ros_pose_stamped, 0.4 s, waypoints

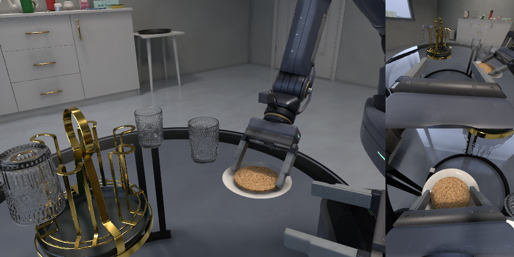R 430 104 31, 31 63 -71, 90 -44 0, 98. L 363 354 131, 93 -37 -7, -37 -93 -3, 110. Camera 432 692 387, 21 -90 -39, -98 -21 -4
right_pose: {position: {x: 0.4305, y: 0.1041, z: 0.0306}, orientation: {x: -0.783, y: -0.491, z: -0.322, w: 0.203}}
right_gripper: {position: 0.0982}
left_pose: {position: {x: 0.3635, y: 0.3544, z: 0.1314}, orientation: {x: 0.717, y: -0.147, z: 0.671, w: 0.120}}
left_gripper: {position: 0.1100}

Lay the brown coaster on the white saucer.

right_pose: {position: {x: 0.4303, y: 0.1041, z: 0.0300}, orientation: {x: -0.783, y: -0.491, z: -0.322, w: 0.203}}
right_gripper: {position: 0.1100}
left_pose: {position: {x: 0.3635, y: 0.3543, z: 0.1314}, orientation: {x: 0.716, y: -0.148, z: 0.671, w: 0.119}}
